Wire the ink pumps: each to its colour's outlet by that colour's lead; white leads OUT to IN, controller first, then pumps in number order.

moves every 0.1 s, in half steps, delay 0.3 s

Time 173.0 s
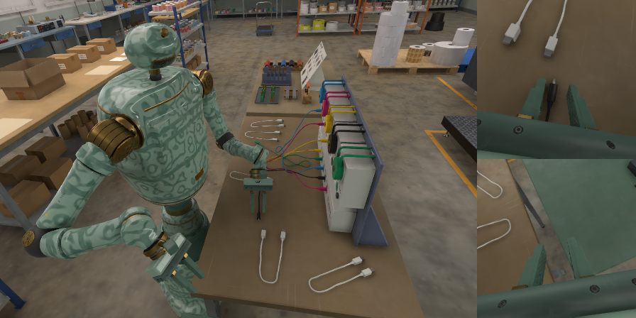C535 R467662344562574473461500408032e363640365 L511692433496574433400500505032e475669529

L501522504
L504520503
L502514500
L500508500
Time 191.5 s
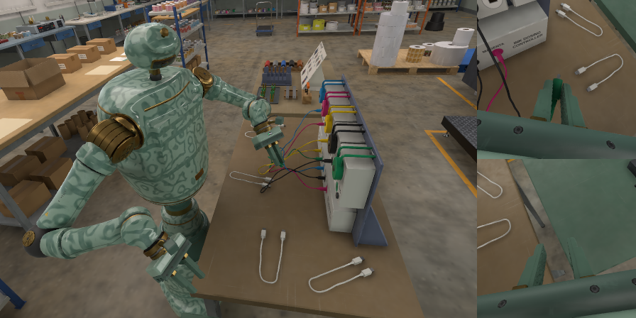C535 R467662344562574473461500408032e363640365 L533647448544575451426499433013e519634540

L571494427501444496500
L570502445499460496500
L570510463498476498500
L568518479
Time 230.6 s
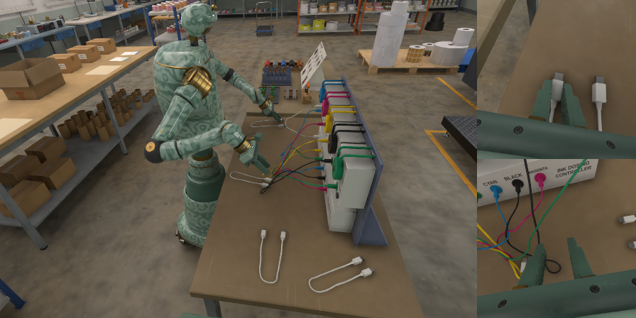C535 R522662460566574490485500401032e415637462 L555697630567574494491500400015e475641688

R574466589500482502500 L422494568500466500500e445488535
R571466587502482502500 L420496568500466500500e443488532
R556474573502484502500 L436498554500472500500e454492524
R543480556500488500500 L454498540500480500500e466494513
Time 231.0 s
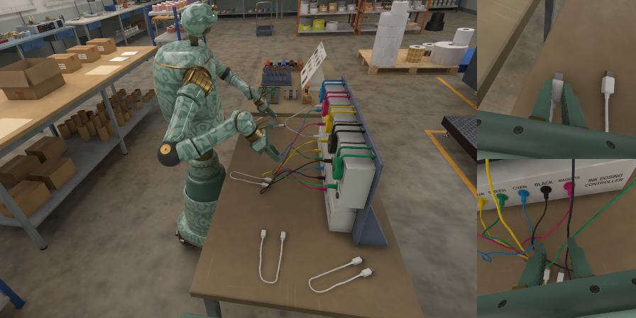C535 R534657475565576496495500400032e434633450 L546693638567574504506500400015e468640693

R536484545500490500500 L463500531500484500500e476492511
R532484543502492500500e565456495 L466500528500484500500
R534484545502492502500e561516515 L475500521502488500500
R537482552502490500500e564562535 L484500512502494500500
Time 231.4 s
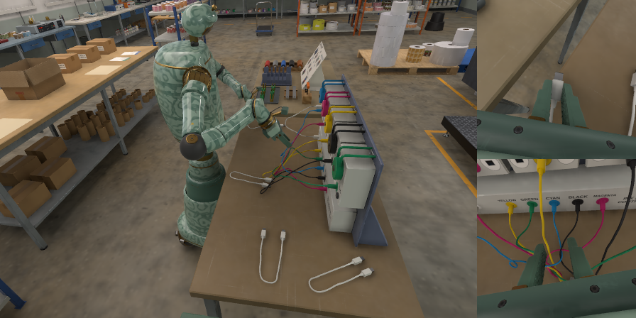C535 R546651491564576503506499400032e457619441 L533692649565574517525500403015e458638699

R540482560502488500500 L491498507500496500500
R543478569500490500500 L493498505
R551472586500488500500 L497500504
R544468601501490496500
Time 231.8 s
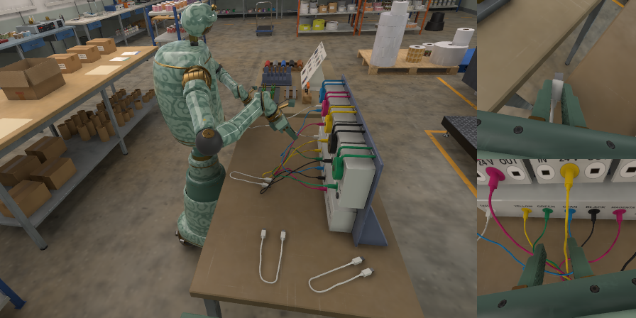C535 R554648500563577507512500401032e471620444 L527692653564574522533500406015e455636700

R529468609501496492500
R503470607502502486500
R477474606503508478500 L498498500
R458482599504516470500e536550586
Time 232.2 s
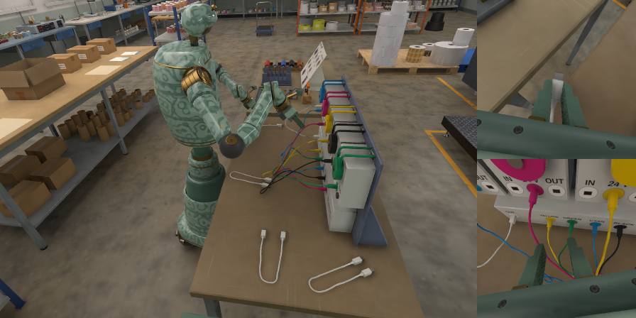C535 R563643518563577512519500402032e490631457 L527692654564574523534500406015e454636701

R443490593505520464500e518570603
R437500592503520462500e495586619
R439510588501520464500e481580619
R447522591500518470500e481558608
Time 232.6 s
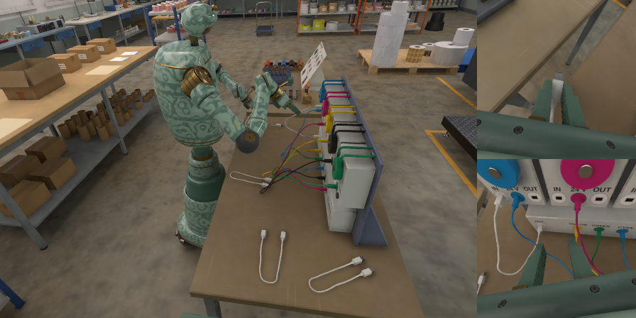C535 R560638539574567509514499401032e502638474 L527692654564574523534500406015e454636701

R462532596499514476500e491534594
R482544598500508484500e500516583
R499556597501502496500e506506574
R511566596501500508500e511496568
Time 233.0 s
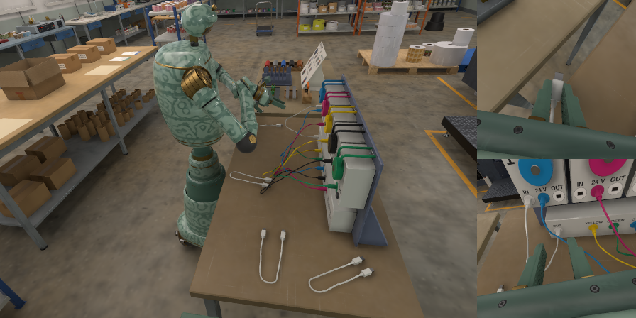C535 R548640558588547499499500400032e500654498 L526692654564574523534500406015e454636701

R519572594501498518500e515488565
R524576590501496524500e520480561
R526578586502494529500
R526582586502494531500
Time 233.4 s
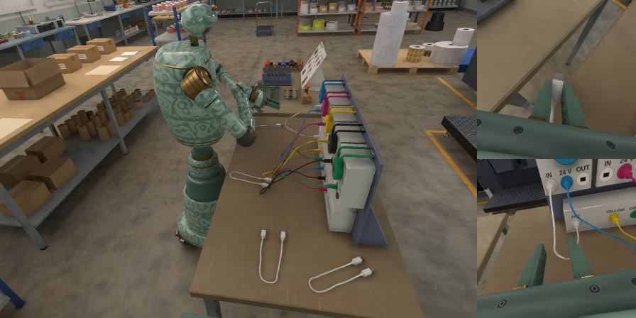C535 R546651579590543495494500400032e501656515 L527692654564574523534500406015e454636701

R526584585503494535500
R523584578501494533500e520464557
R519586565502494529500
R514584544503496523500
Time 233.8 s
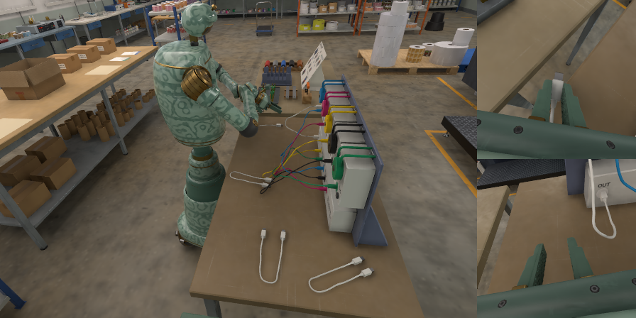C535 R551667598581558497497499400032e504652529 L527692654564574523534500406015e454636701

R509576521
R503558506501498506500
R502536498
R500516498
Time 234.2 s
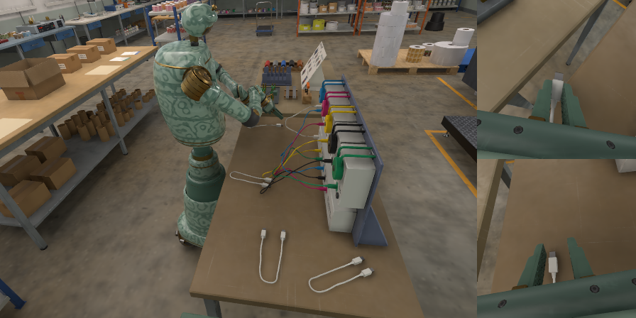C535 R554685613569572499500499400032e506646541 L527692654564574523534500406015e454636701

hold
R500502498
hold
hold
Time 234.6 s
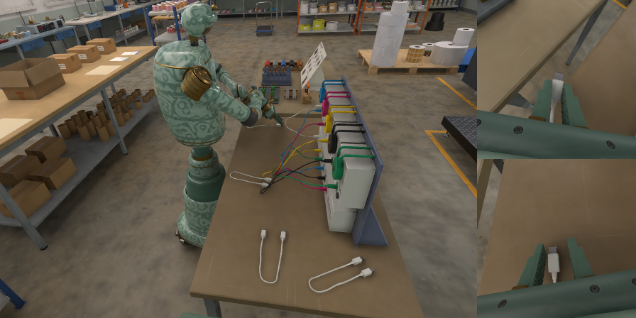C535 R555693614567574500501499400032e505646543 L527692654564574523534500406015e454636701

hold
R495500503502500502503
R491502509502498502500
R484508514500496502500e499498508
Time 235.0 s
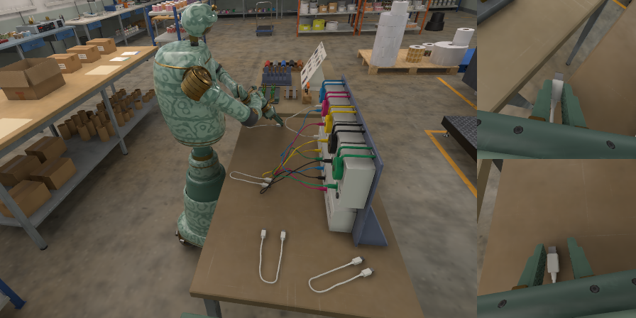C535 R555694614567574500501500400032e505646542 L527692654564574523534500406015e454636701

R480514515500496502500e497498510
R486518510
R493520505
R498516500
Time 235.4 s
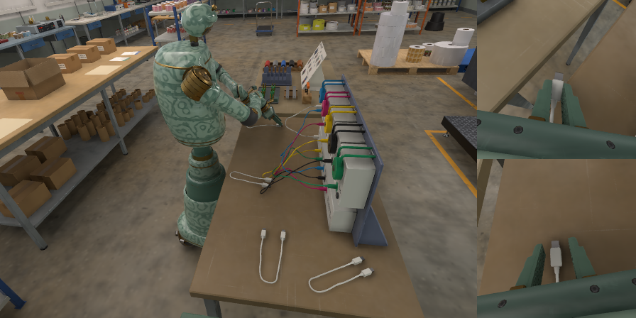C535 R553695616566575502502500400035e504646543 L526692654564574523534500406015e454636701

R498510500
hold
hold
R500500500500498500465
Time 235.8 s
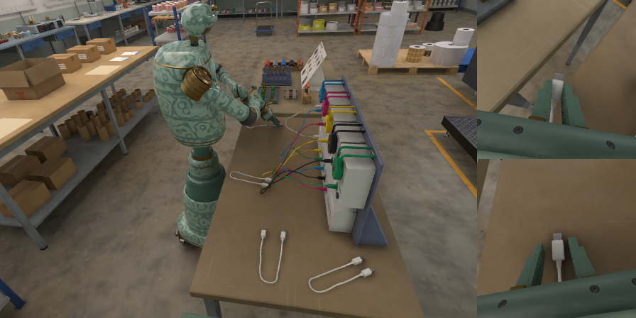C535 R551698617566575502503500400035e503646545 L527692654564574523534500406015e454636701

hold
R500498500500500500500
hold
hold
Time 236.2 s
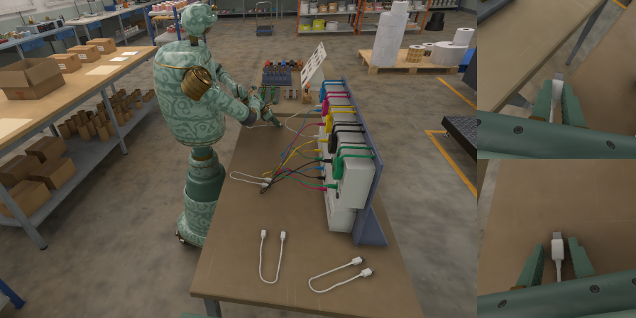C535 R551699617566575502504500400020e503647545 L527692654564574523534500406015e454636701

hold
R500494500 L498490500
R500486500 L500476500
R498466498 L504450499
R497448495 L510426497500502500500
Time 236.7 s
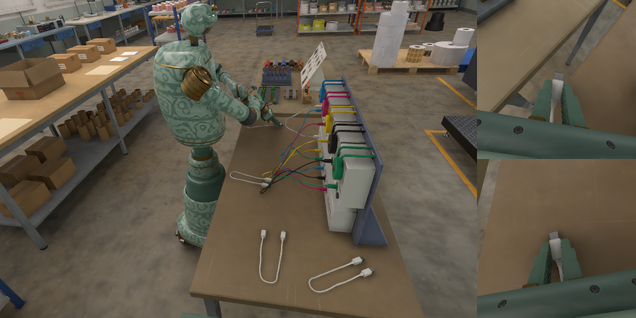C535 R551699617566575502503500400015e503647545 L526692654564574523534500406015e454636701

R486442482e507504477 L525402493500506500500
R473446464 L542390488500508500500
R456456439500502500500 L556382478500512500500e557474498
R447464420 L565380469500514500500e572476488
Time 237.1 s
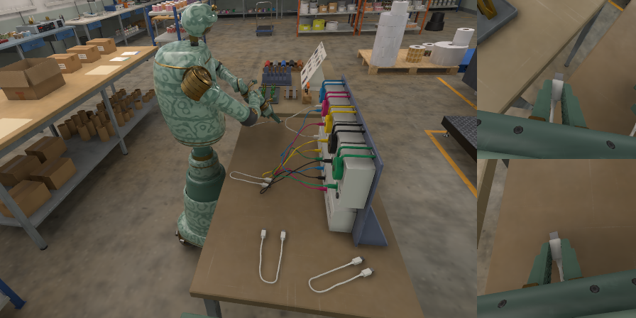C535 R551691616565576503504500400015e504647543 L528680654564574522533500405015e455633702

R442470407 L569384457500516500500
R445470401498502500500 L570390445500518502500
R454470399498504500500e458540425 L567404427500518502500
R462470396e460530424 L565416408500520500500
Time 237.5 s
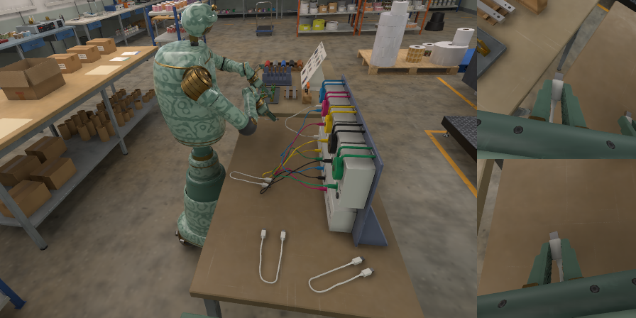C535 R542682603566575503503501400015e502653532 L540656649566574516524500403015e466628702

R477470392e463520418 L560440391500518500500
R488470387498504500500e470510413 L553460378500518500500
R502470387e481496408 L547480369500518500500
R516472387e492480402 L541496364500516500500
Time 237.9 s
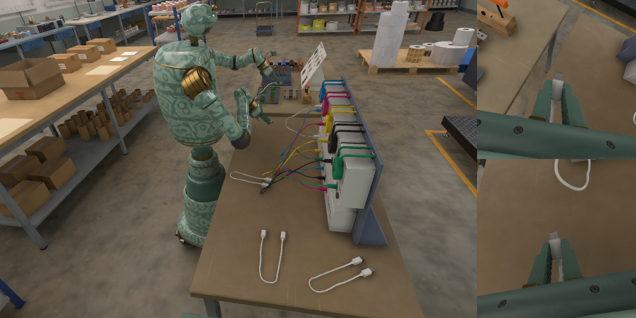C535 R533675581566575502502501400015e494661515 L554637633566574507511500401015e487625691

R532472389500502502500e503462395 L536510362500514498500
R539472392e509448390 L532520359500514498500
R547472396500502500500e509434392 L528526359498514500500
R555474399498504500500e505426394 L526530360498512500500
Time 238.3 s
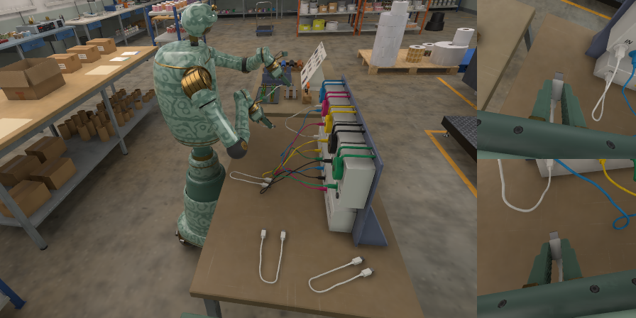C535 R535669558566575501501500400015e490660495 L564634606566575500499500400015e505623670

R560476401e495424406 L523534366498512498500
R562476406500502500500 L526536374498512498500
R566476406 L535536392498510500500
R565476408 L548534414498506500500
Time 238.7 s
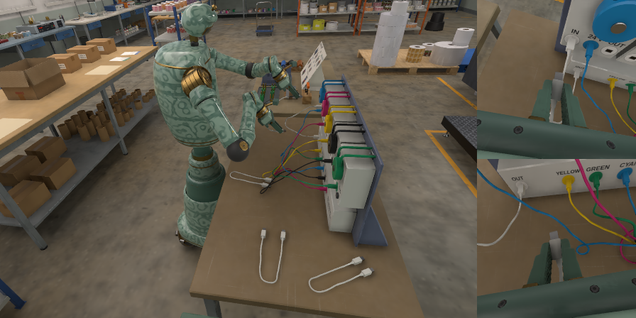C535 R545664537566575499499500400015e492647473 L570639577565576494490501400015e513624646

R565478414 L558534446498504498500
R557480427500502498500 L563530470
R537486451 L550520489
R520492474 L533514499
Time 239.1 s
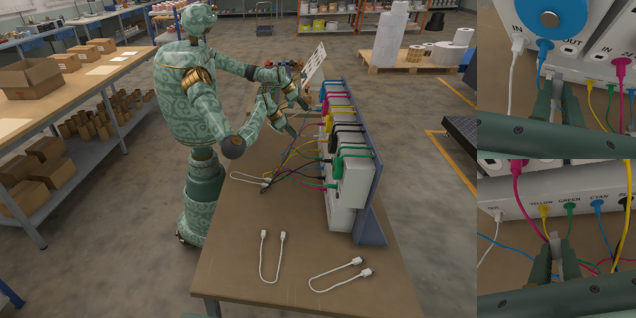C535 R559659517566575499499500400015e488633457 L579646555564576490485500401015e514621626

R505496491500500500500
R500498498
L502500502500500500500
hold
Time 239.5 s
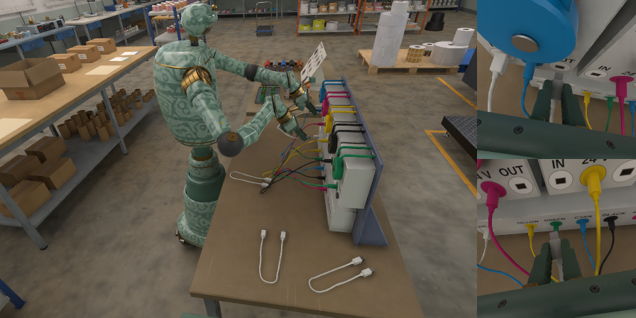C535 R567657508566575499498500400015e486626452 L588650552565575489484500401015e513618618

L500500500
hold
hold
L500500500
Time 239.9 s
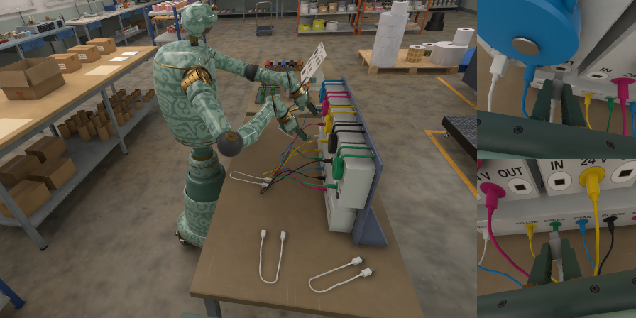C535 R567657508566575499498500400015e486626452 L588650552565575489484500401015e513618618

L504502499
L506502497500500502500
L508500497
L508498497500500500500
L510498499
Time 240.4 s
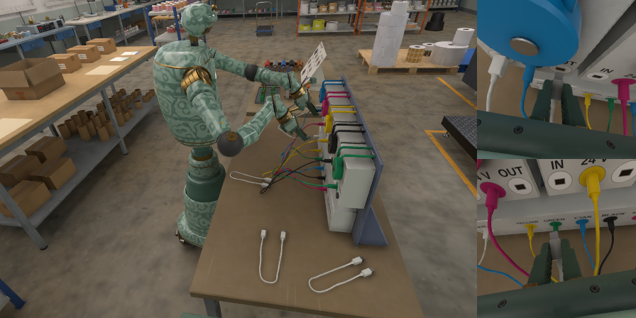C535 R567657508566575499498500400015e486626452 L589650552565575489484500401015e513618617

L510500499
L510500499
L512500500
L514500498
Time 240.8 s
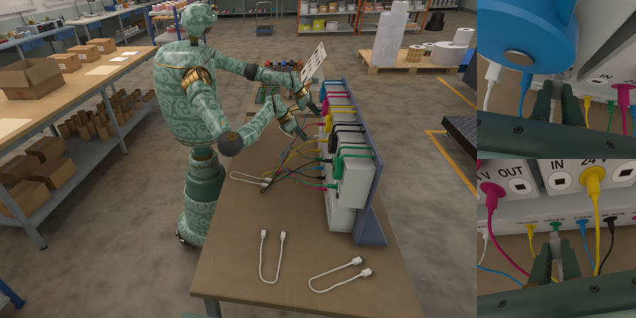C535 R567657508566575499498500400015e486626452 L591650552564576489484500401015e513616615

L514500498
L516500498
L520500499
L524500499
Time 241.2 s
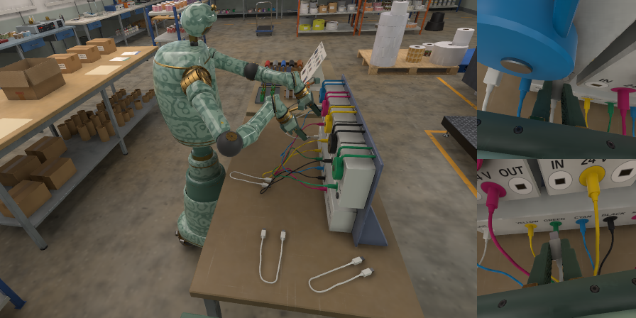C535 R566657508566575499498500400015e486626452 L592650551564576490484500401015e513615613

L527500498
L531500498
L506502499500500498500
L502502500
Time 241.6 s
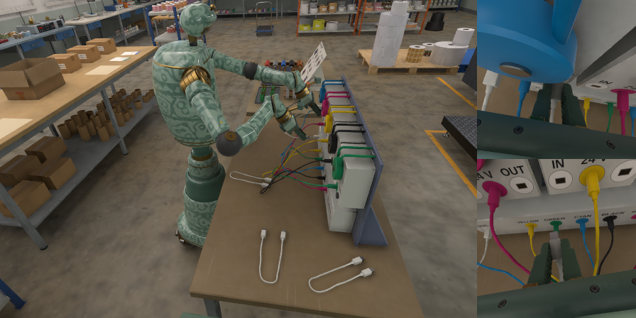C535 R566656508566575499498500400015e486626452 L593650551563577489484500401015e513614612

hold
hold
hold
hold
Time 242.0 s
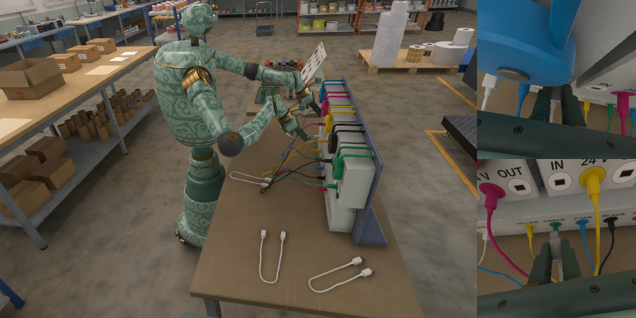C535 R567657508566575499498500400015e486626452 L593650551563577490484500401015e513614612

L504500501500500498500
L508500499
L512500500
L516500498500500498500
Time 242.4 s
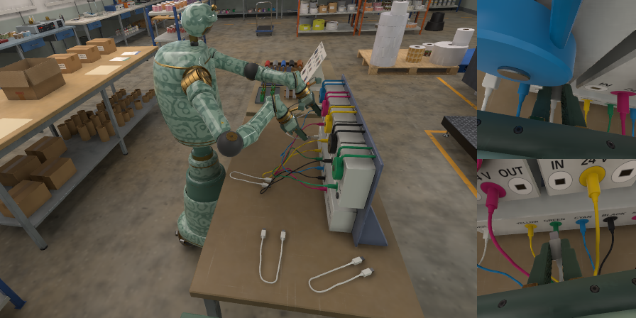C535 R567657508566575499498500400015e486626452 L593650551564577490484500401015e513614612

L520500499
L523500497
L527500498
L531500498
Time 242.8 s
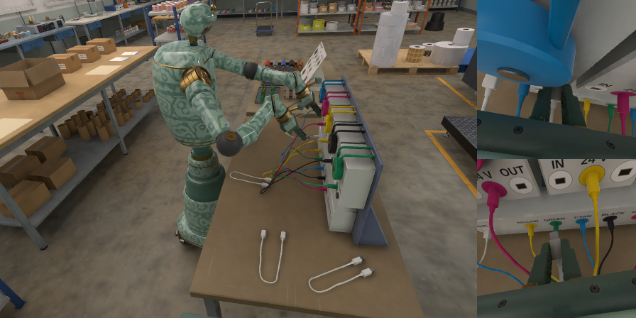C535 R566657508566575499498500400015e486626452 L594650551563577490484500401015e512614611

L531500498
hold
L529500498
hold
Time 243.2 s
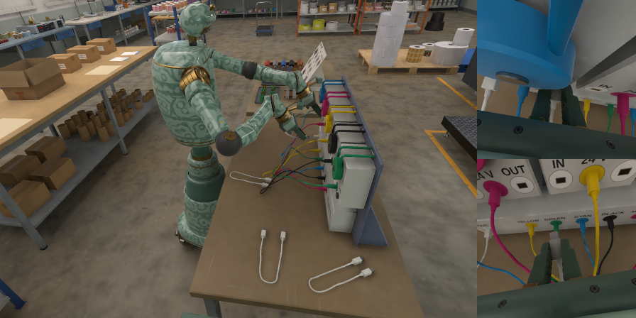C535 R565656509566575499498500400015e486626452 L594650551562578490484500401016e512612609

hold
L516500498499502496517
L504500501500500500500
R498504500 L500496500
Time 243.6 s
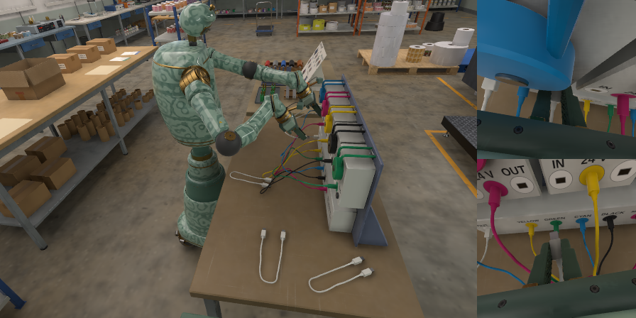C535 R565656509566575499498500400015e486626452 L594650551562578490485500401015e512612608

R481498505 L497492510
R458486512 L482476510
R445472515500502500500 L463464507
R460444515 L440458508e510518546
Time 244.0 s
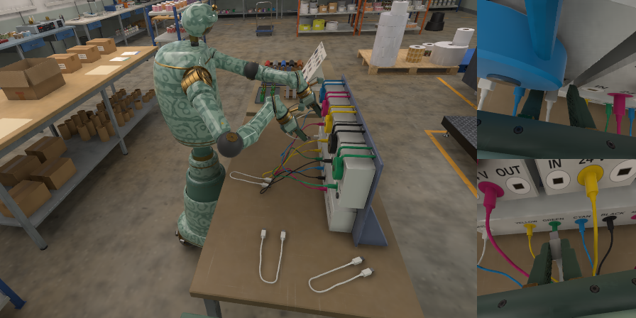C535 R566657508566575499498500400015e486626452 L594650550561578491485500401032e512613609

R484416514500504500500 L423460513e507524551
R504396517500506502500 L411468528500504500500e502534561
R513392520500508500500 L409480546500506500500e496542570
R520412527500508500500 L414492567500510500500
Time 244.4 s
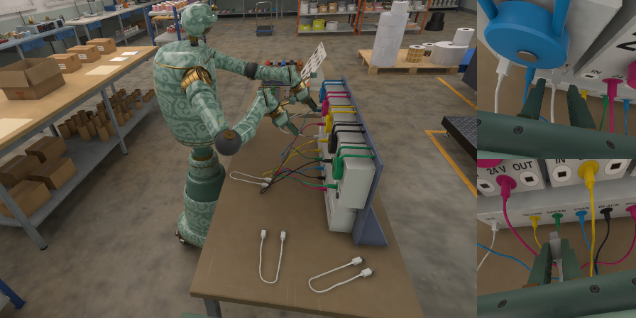C535 R557649511566575498497500400015e485623450 L585643552562577490485500401032e514615616

R526448532500510500500 L424502582498514498500
R528508532498512500500 L432506593498518498500
R526560532498510500500 L434508596500518498500
R525582536500508498500 L437510590500518498500
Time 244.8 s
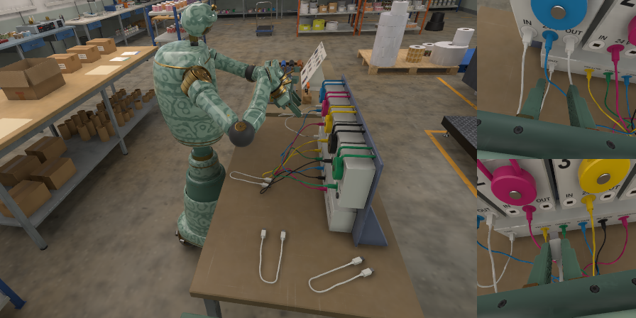C535 R560630515566575495492500400015e497618456 L567639563563576486479500402032e513623631

R526574546500504498500 L442508579500516498500
R535548566 L460506557500510500500
R543524579 L477504533500506500500
R553516566
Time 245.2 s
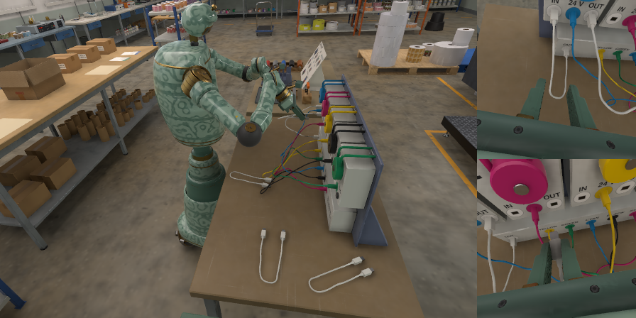C535 R566641522565575490485500401015e504624464 L553641582563574477466500406032e507631654

R556516544 L497500504
R554518520
R548518507500500498500
R534514501
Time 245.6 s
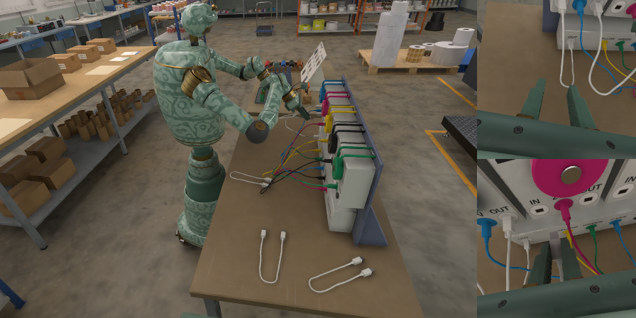C535 R576647536565576489484499401015e511631479 L549641588562574475462500407032e502633664

R518506501
R506502499
hold
hold
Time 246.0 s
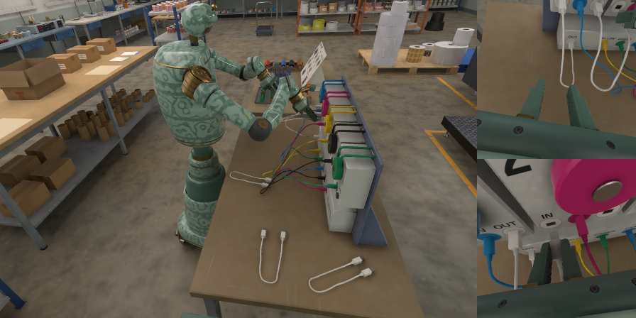C535 R584650538565575489484500401015e514631484 L549641588562574475463500407032e502633664

hold
R500498502
R504498503
R507498505502498500500
R510500503
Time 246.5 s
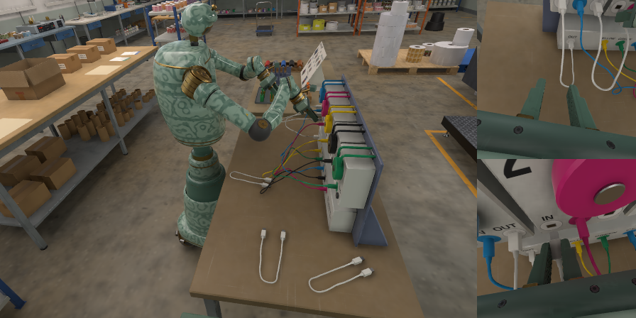C535 R585651538565575489484500401015e514631484 L549641588562574475463500407032e502633664

R510500499
R510498497
R510498497
R510498497
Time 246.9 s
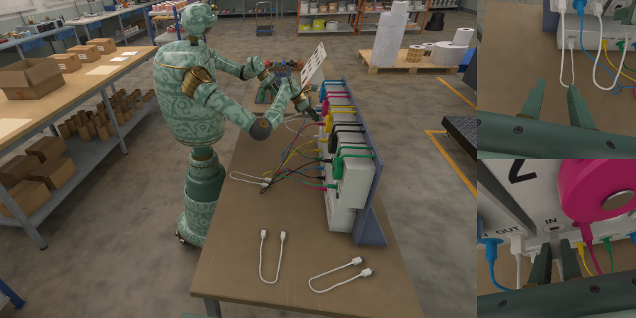C535 R587651539565575490485500401015e514631485 L549641588562574475463500407032e502633664

R512498498
R517498496
R521498495
R525500493
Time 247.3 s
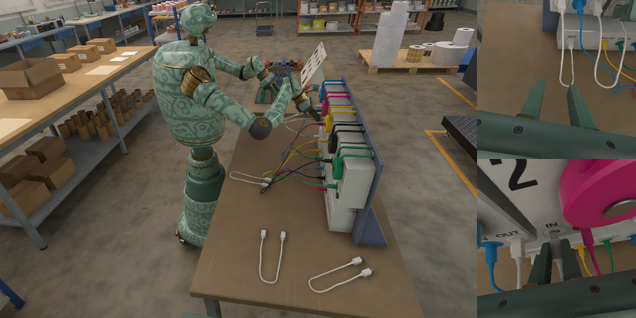C535 R588651539565576491485501401015e515631485 L549641588562574475462500407032e502633664

R529500494
R535500493
R508502499500500498500
hold
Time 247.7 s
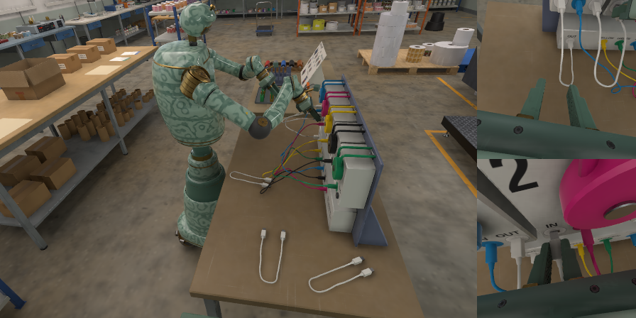C535 R588651539563577491486500401015e515630486 L548641588563574475462500407032e502633664

hold
hold
hold
R506498497498502498500
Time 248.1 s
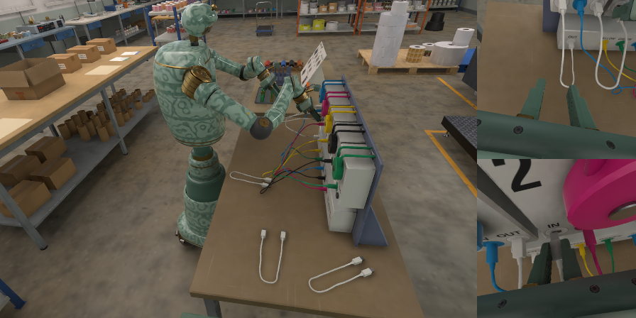C535 R588651539563577492486500401015e515631486 L549641588562574475463500407032e502633664

R505496497499502494500
R501496496
R499496496
hold
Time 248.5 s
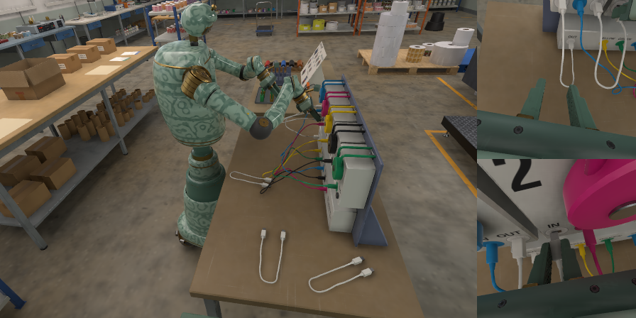C535 R588651539564577491486500401015e515631486 L549641588562574475463500407032e502633664

hold
hold
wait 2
R496500499
hold
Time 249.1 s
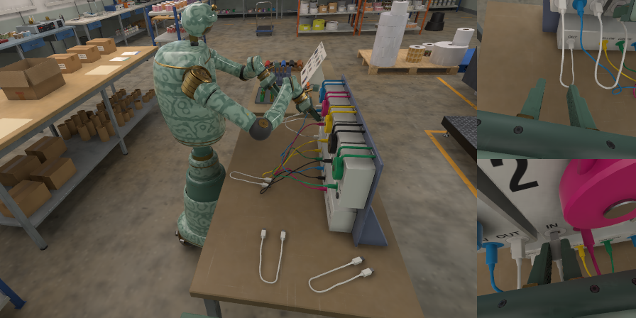C535 R588651539565575491485501401015e515631485 L549641588562574475463500407032e502633664

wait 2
R500498500
R500498500498500502500
R500496500
R504498499
R508498497
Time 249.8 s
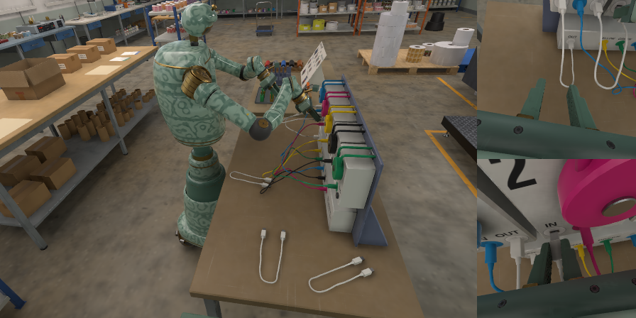C535 R588651538565575491485501401015e515631485 L549641588562574475463500407032e502633664

R510498497
R510498499500502498500
R514498498
R516498498
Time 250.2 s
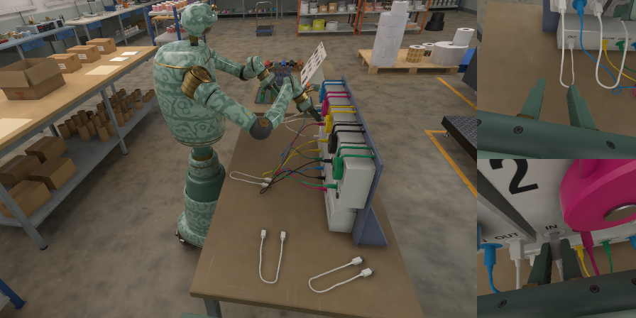C535 R588651538565576490485499401015e515631486 L549641588562574475463500407032e502633664

R517498496
R519498497
R523498495
R527498496
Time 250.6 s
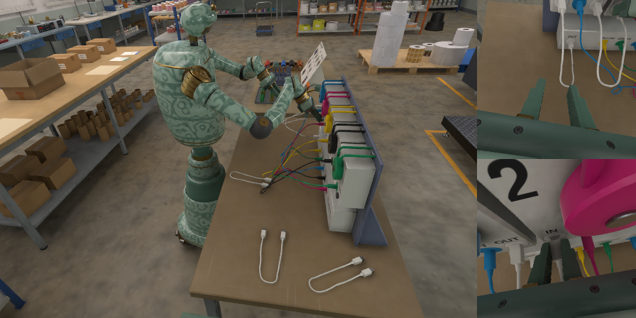C535 R590651538564576489484500401015e516630486 L549641588562574475462500407032e502633664

R531498494
R506504501500500500500
R506500499500500498500
hold
